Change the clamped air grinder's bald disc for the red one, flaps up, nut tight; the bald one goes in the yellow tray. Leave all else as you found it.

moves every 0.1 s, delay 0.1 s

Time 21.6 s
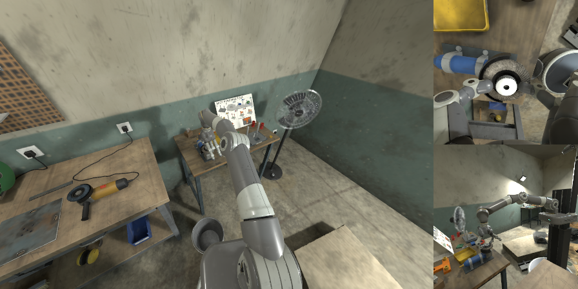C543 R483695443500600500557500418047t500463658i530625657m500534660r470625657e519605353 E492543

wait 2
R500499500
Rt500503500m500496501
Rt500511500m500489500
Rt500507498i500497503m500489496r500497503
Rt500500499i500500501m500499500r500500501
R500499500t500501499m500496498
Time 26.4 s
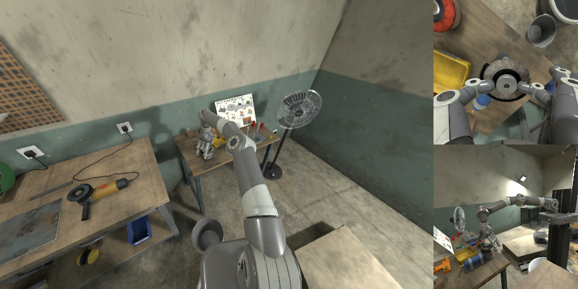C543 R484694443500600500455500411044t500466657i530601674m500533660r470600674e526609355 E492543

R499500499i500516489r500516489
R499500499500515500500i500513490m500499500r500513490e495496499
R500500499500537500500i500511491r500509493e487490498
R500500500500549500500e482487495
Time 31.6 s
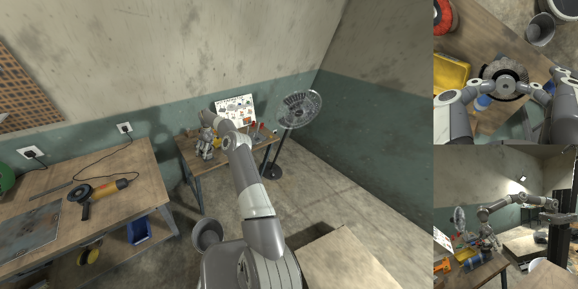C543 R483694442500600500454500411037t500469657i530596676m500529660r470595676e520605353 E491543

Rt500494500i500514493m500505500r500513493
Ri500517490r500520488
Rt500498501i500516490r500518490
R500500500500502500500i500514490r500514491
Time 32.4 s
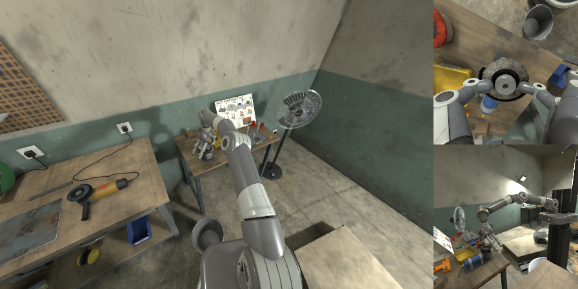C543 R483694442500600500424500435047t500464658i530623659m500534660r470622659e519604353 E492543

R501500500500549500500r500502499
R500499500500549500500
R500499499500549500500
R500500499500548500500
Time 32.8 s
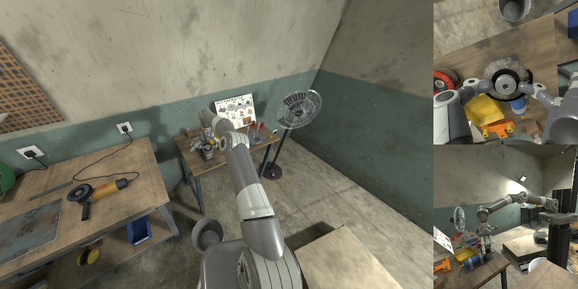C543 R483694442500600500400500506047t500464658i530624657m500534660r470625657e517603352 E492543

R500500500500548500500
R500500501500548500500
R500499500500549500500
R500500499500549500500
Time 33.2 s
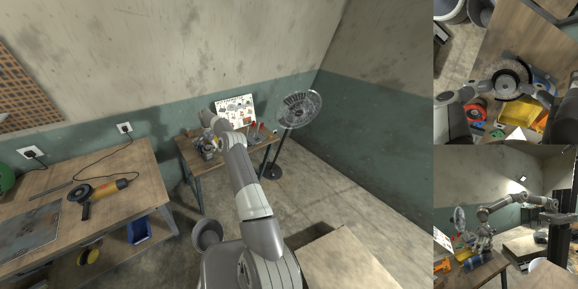C543 R483694442500600500431500572047t500464658i530624657m500534660r470625657e515603352 E492543

R500499500501549500500
R500500500500548500500
R500500500500548500500
R500501500500549500500
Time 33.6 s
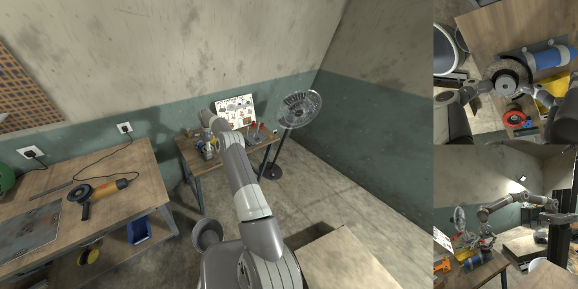C543 R483694442500600500500500600047t500464658i530624657m500534660r470625657e513602351 E492543

R500500500500548500500
R500500499500548500500
R500500499500549500500
R501499500500549500500
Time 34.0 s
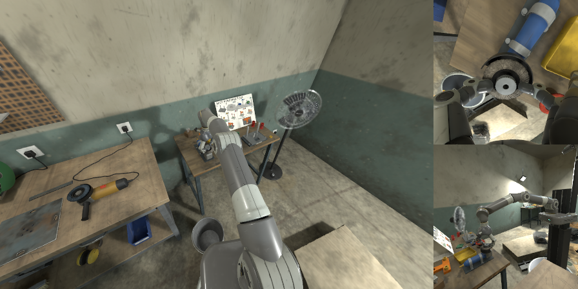C543 R483694442500600500568500573047t500464658i530624657m500534660r470625657e510602350 E492543

R500500500500548500500t500502500m500497500
R500500500500549500500t500504500m500495500
R500500500500548500500m500496500
R500500500500531500500t500503500m500495500
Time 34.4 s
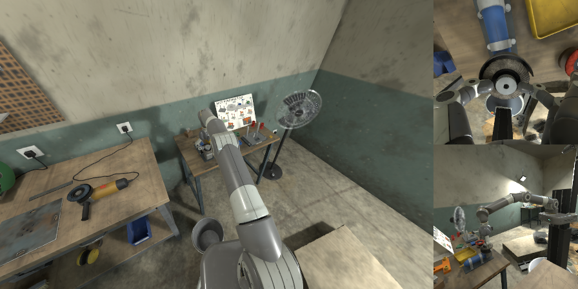C543 R484694442500600500600500506042t500466658i530624657m500531660r470625657e508602349 E492543

R500500500500509500500t500506500m500495500
R500500500500482500500t500505498i500498502m500493497r500499501
R500500500501459500500t500510495i500493506m500484492r500496504
R500500500501450500500t500514493m500477488r500492507
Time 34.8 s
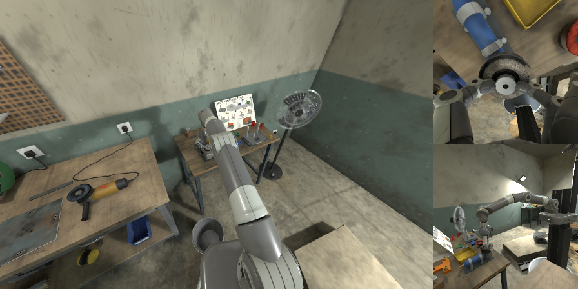C543 R483694442500600500600500508035t500470658i530624658m500528660r470625657e508602350 E492543

R500499500500450500500t500513494i500492506m500479489r500491507
R500498500500451500500t500513495i500492506m500478490r500492507
R500498500500451500500t500512495i500492506m500480491r500492506
R500498500500451500500t500511496i500492505m500481492r500492505
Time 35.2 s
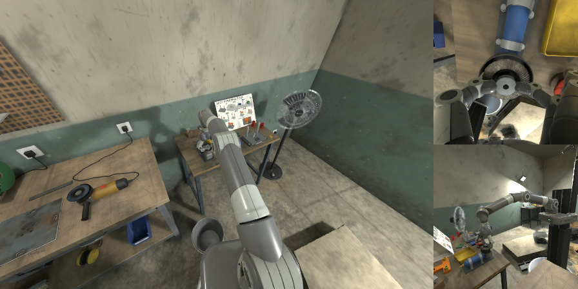C543 R483694442500600500566500575032t500471657i530614665m500527659r470615665e511602350 E492543

R500499500500451500500t500510496i500492505m500482493r500492505
R500499500500451500500t500509496i500492505m500484493r500493504
R500499500500451500500i500492505m500485494r500492504
R500499500500451500500t500508497i500492505m500487494r500493504
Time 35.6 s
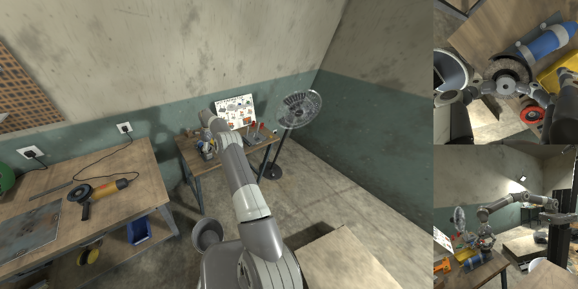C543 R483694442500600500496500600033t500471657i530605671m500527660r470606671e513602351 E492543

R500499500500452500500t500507497i500494503m500487495r500493504
R500499500500452500500m500488495r500494503
R499499500500451500500r500496502
R499499499500451500500t500507497i500498501
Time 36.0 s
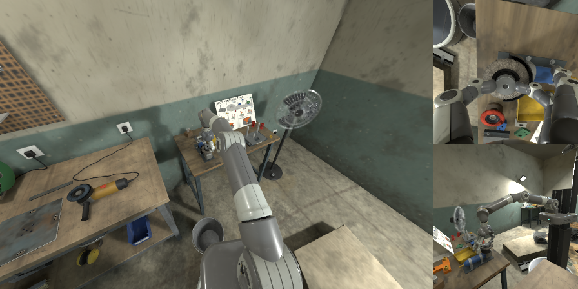C543 R483694442500600500429500570033t500471658i530598675m500527660r470597675e515602351 E492543

R500499499500451500500i500497501m500489495r500498501
R500499500500451500500
R500499500500451500500
R500499499500452500500
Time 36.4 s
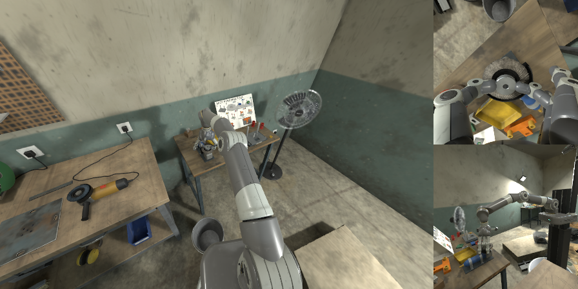C543 R483694442500600500400500502033t500471658i530595676m500527660r470596676e517603352 E492543

R500499499500452500500r500499500
R500499500500451500500t500505498m500491496
R500499500500451500500t500502499m500497499e506503501
R500499499501453500500t500499500m500501500r500501500e510502504
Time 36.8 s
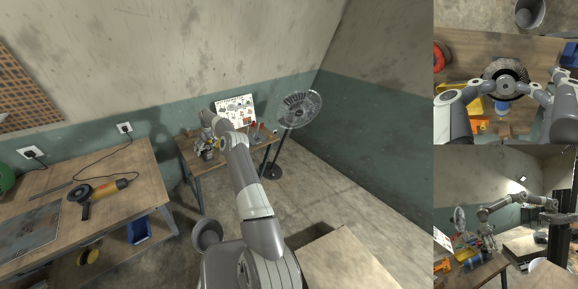C543 R483694442500600500426500433033t500471658i530594676m500527660r470594677e519604353 E492543

R500500499500470500500t500498500m500502500
R500500500500490500500t500497500m500503500
Rt500496500m500504500
Rt500494500i500515492m500505500r500514492
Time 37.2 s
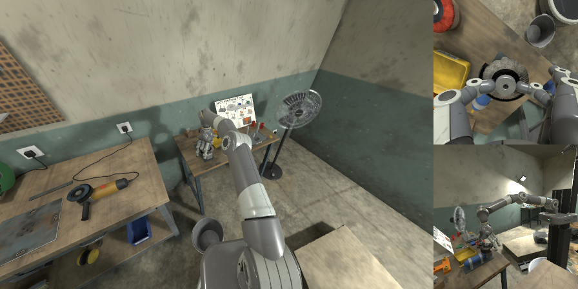C543 R483694442500600500455500411039t500468658i530594676m500530660r470596676e521604353 E492543

Rt500496500i500517491r500521487
Ri500517490r500520487
R500500500500502500500i500516489r500516489
R500500500500519500500i500514490r500511492
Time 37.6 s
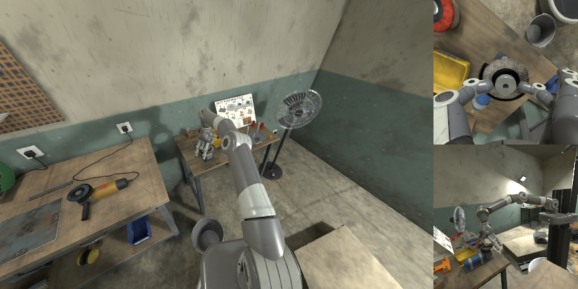C543 R483694442500600500454500411047t500464658i530611667m500534660r470615665e521604353 E492543

R500500499500538500500i500511492r500507494
R500499499500547500500r500503497
R500499500500549500500i500502498r500503498
R500500500500549500500r500505496
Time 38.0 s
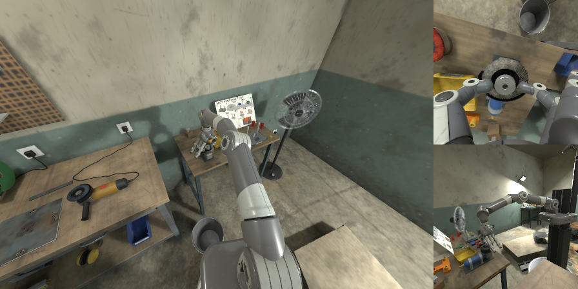C543 R483694442500600500413500451047t500464658i530623658m500534660r470621661e519603353 E492543

R501500500500549500500r500504496
R501499500500548500500r500501499
R500499500500548500500
R499500500500549500500
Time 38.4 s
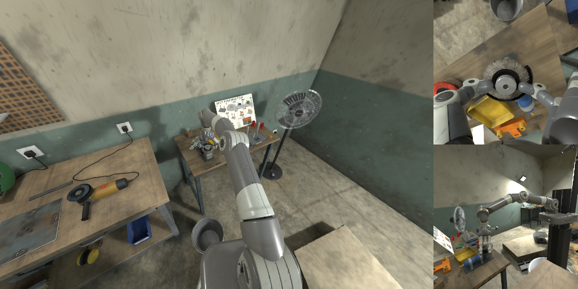C543 R483694442500600500403500524047t500464658i530624657m500534660r470625657e517602352 E492543

R500500500500549500500
R500500500500548500500
R500500500500548500500
R500500500500549500500
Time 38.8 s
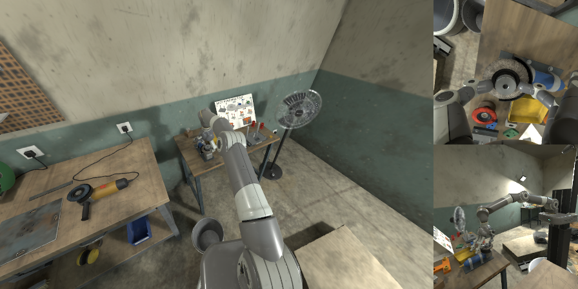C543 R483694442500600500446500584047t500464658i530625657m500534660r470624657e514602351 E492543

R500500500500549500500
R500500499500548500500
R501500499500548500500
R500500500500549500500
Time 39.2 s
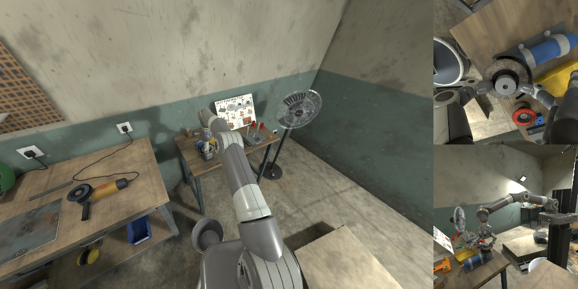C543 R483694442500600500518500598047t500464658i530625657m500534660r470624657e512602351 E492543

R500500500500549500500
R500500500500548500500
R500499500501548500500
R500500500501549500500t500502500m500497499
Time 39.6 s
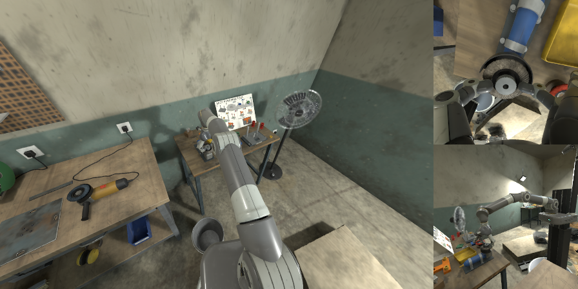C543 R483694442500600500581500559047t500464658i530625657m500534660r470624657e509602350 E492543

R500500500500550500500t500504500m500495499
R500500500500548500500m500495500
R499500500500531500500t500504500m500495500
R500500499500508500500t500506500m500495500
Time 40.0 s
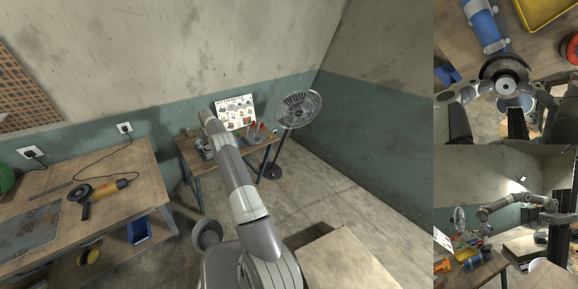C543 R483694442500600500600500491040t500467658i530625657m500530660r470624657e507602349 E492543

R501500500500481500500m500500501
R500500500500459500500t500501500m500498499
R500500500500451500500t500505497i500495504m500488494r500496504
R501500500500450500500t500511494i500493506m500478489r500493506
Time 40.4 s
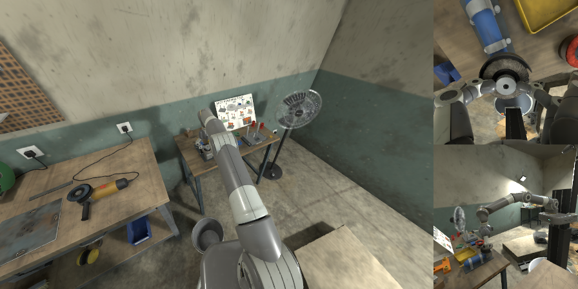C543 R483694442500600500596500528036t500470658i530624657m500529660r470624657e508602350 E492543

R500499500500451500500t500514493i500493506m500475487r500493506
R500499500500451500500t500512495i500492506m500478490r500492506
R500498499500451501500t500513495i500492506r500492506
R500498499500451500500t500512495i500492506m500480491r500492506
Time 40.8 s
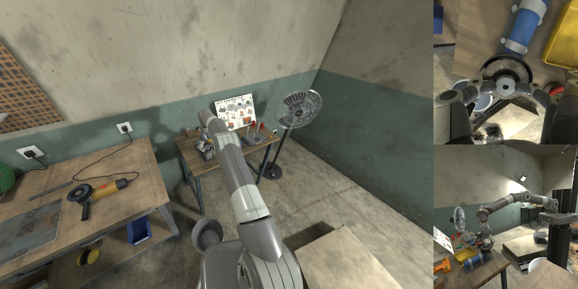C543 R484694442500600500550500586032t500471657i530616664m500527659r470616664e511601350 E492543

R500499500500451500500t500511496i500492505m500481492r500492505
R500499500500451500500t500510496i500492505m500482493r500492505
R500499500500452500500t500509496i500492505m500484493r500493504
R500499500500452500500t500508497i500492505m500485494r500492504e508501502
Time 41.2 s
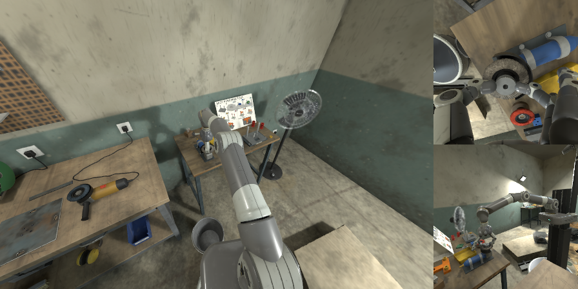C543 R483694442500600500477500597033t500471657i530606671m500527660r470606671e513602351 E492543

R500499500500451500500m500486494
R500499500500451500500t500507497i500497502m500487495r500494503
R500499500500451500500i500499500r500494503
R500499500500451500500
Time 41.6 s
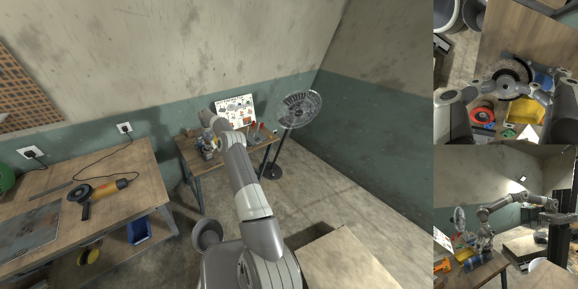C543 R483694442500600500417500555033t500471658i530600675m500527660r470599674e516602352 E492543

R500499500500451500500m500488495
R500499500500451500500i500498501
R500499500500452499500i500497501
R500499500500452499500
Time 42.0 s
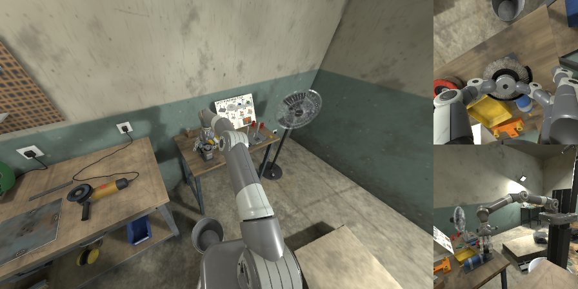C543 R483694442500600500401500483033t500470658i530599675m500527660r470595676e518603352 E492543

R500499500500451500500t500505498m500491496
R500499500500451500500t500502499i500501500m500497499
R500500500500453500500t500499500i500502499m500501500e509504502
R500500500500470500500t500498500m500502500
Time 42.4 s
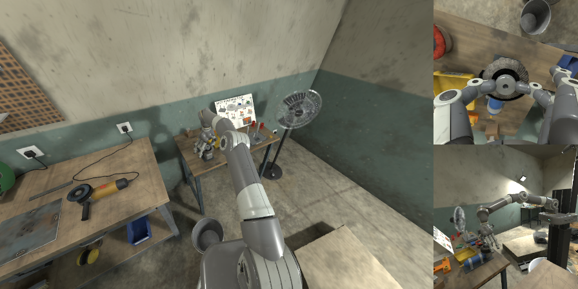C543 R483694442500600500440500420034t500470658i530597675m500528660r470595676e520604353 E491543

R500500500500490500500t500497500m500503500
Rt500495500i500501500m500504500
Rt500494500i500513493m500505500r500514492
Rt500496500i500519489r500517491
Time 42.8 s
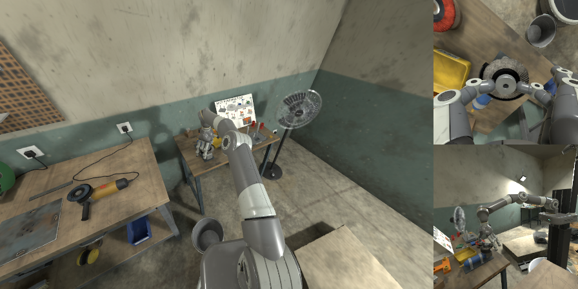C543 R483694442500600500455500411042t500467658i530599675m500532660r470595676e521604353 E492543

Rm500502500r500517490
R500500499500502500500i500512491r500516489
R500500500500519500500i500507494r500512490
R500499500500539500500r500510491
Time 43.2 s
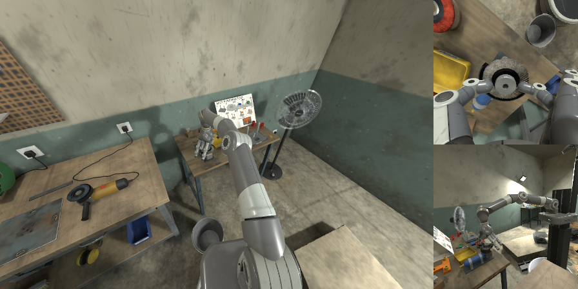C543 R483694442500600500450500413047t500464657i530617664m500534660r470616664e520604353 E492543

R500500500500547500500i500505496r500506495
R500500500500548500500r500504497
R501500500500549500500i500505496
R501499500500549500500i500505496
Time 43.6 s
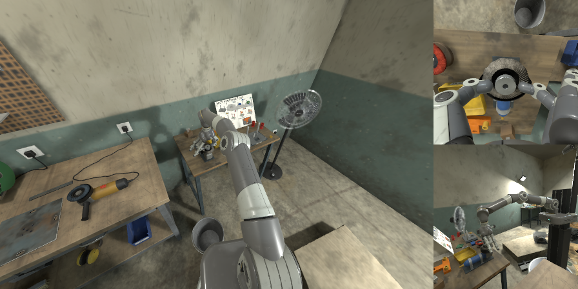C543 R483694442500600500405500468047t500464658i530621661m500534660r470625657e518603352 E492543

R500499499500549500500
R499499499500549500500
R500500500500548500500
R501500501500548500500
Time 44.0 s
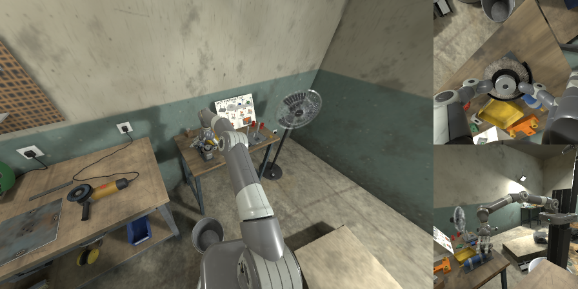C543 R483694442500600500409500542047t500464658i530624657m500534660r470625657e516603352 E492543

R500500500500548500500
R499500499500549500500
R500500500501549500500
R501500500501549500500
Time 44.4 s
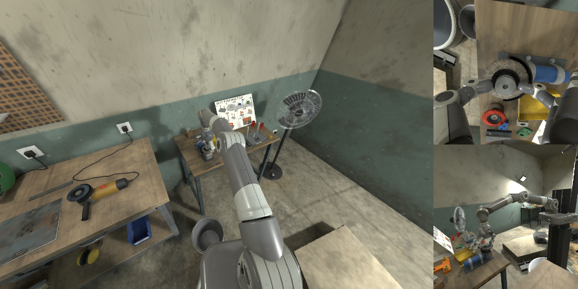C543 R483694442500600500463500593047t500464657i530625657m500534660r470625657e514602351 E492543

R500500499500548501500
R500500500500548501500
R500500500500549500500
R500499500500549500500
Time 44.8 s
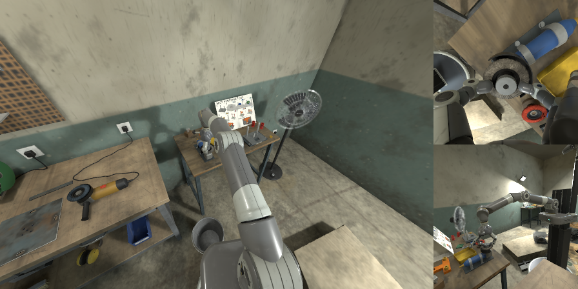C543 R484694442500600500537500593047t500464657i530625657m500534660r470625657e512601350 E492543

R499499500500548500500
R500500500500548500500
R500501500500548500500t500502501m500497500
R500500500500550500500t500504501m500495500
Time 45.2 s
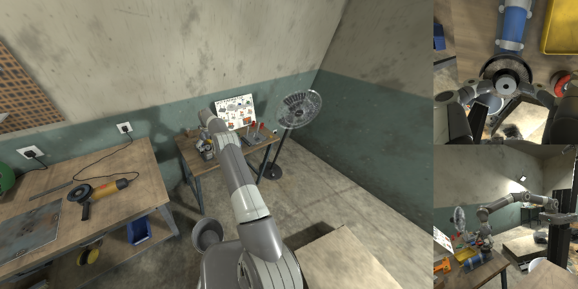C543 R483694442500600500590500543047t500464658i530625657m500534660r470625657e509602350 E492543

R501500500500548500500t500504500m500495500
R500500500500531500500m500495500
R500500500500508500500t500506500m500495500
R500500500500481500500t500505498i500498502m500493497r500498502
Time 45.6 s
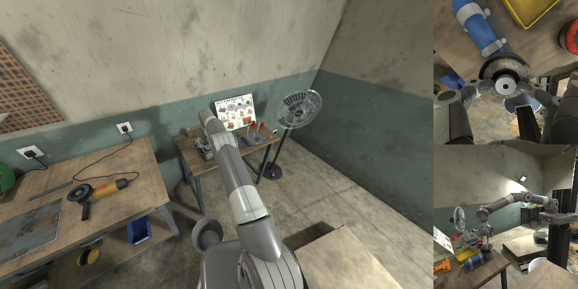C543 R483694442500600500599500487039t500467658i530625657m500529660r470625657e507602349 E492543

R500500500500459500500t500511496i500495504m500484492r500494505
R500500500500451500500t500514493i500493506m500477487r500493506
R500499500500450500500t500513494i500493506m500479489r500493506
R500498500500451500500t500513494i500492506m500479490r500492506
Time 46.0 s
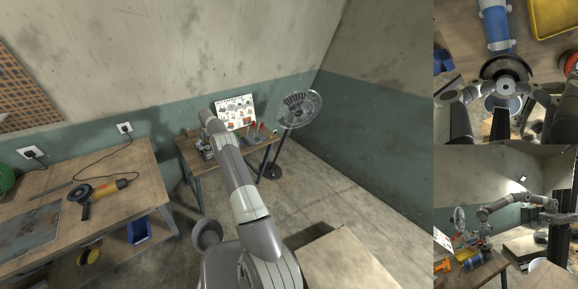C543 R483694442500600500589500546032t500471657i530619662m500527659r470619662e509602350 E492543

R500498500500451500500t500512495i500492506m500480491r500492506
R500498500500451500500t500511496i500492506m500481492r500492506
R500499500500452500500i500492505m500482493r500492505
R500499500500452500500t500510496i500493504m500483493r500493504
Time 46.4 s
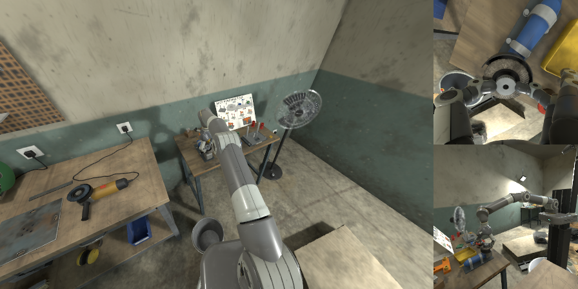C543 R483694442500600500533500594032t500471657i530611668m500527659r470611668e512602350 E492543

R500499500500451500500t500509496i500497502m500484493r500497502
R500499500500451500500t500508497i500495503m500486494r500495503
R500499500500451500500t500507497i500495503m500487495r500495503e509501502
R500499500500451500500i500497501m500488495r500497501
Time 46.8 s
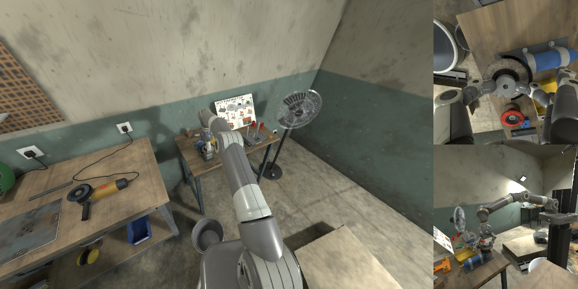C543 R483694442500600500460500591033t500471657i530604672m500527660r470605672e515602351 E492543

R500499500500451500500i500499501r500498501
R500499500500452500500t500507497i500498501r500498501
R500499500500452500500r500496502
R500499500500451500500i500501499r500497501
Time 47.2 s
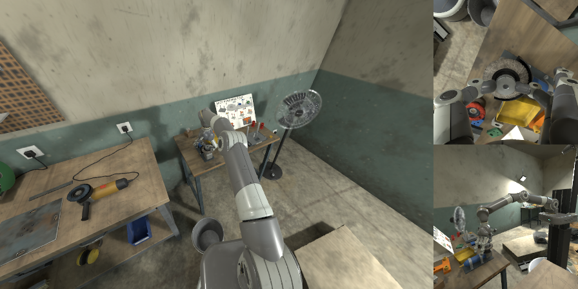C543 R484694442500600500408500539033t500471657i530601674m500527660r470601674e517602352 E492543

R500499500500451500500i500500499
R500499500500451500500i500499500r500498501
R500499500500451500500i500497501r500497501
R500499500500451499500t500505498i500497501m500491497
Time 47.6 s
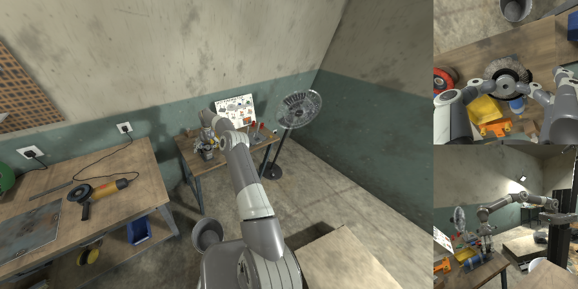C543 R483694442500600500406500465033t500471657i530600674m500527660r470598675e519603352 E492543

R500499500500451500500t500502499i500500501m500497499r500500499
R500499500500454500500t500499500i500502499m500501500r500503499e508504502
R500500500500471500500t500498500m500502500r500503499
R500500500500490500500t500497500m500503500
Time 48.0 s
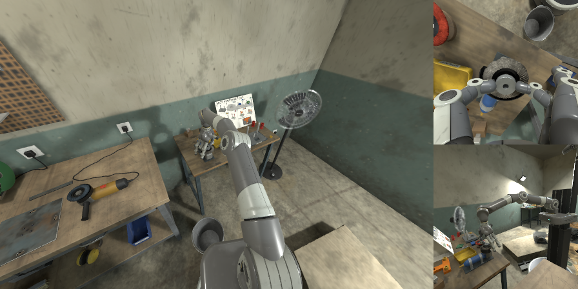C543 R483693442500600500451500413036t500470658i530600675m500529660r470598675e521604353 E492543

Rt500495500m500503499
R500500499500500500500t500494500i500512493m500505499r500513493
Rt500496500i500516490m500504500r500516490
R500500500i500518488m500502500r500516490
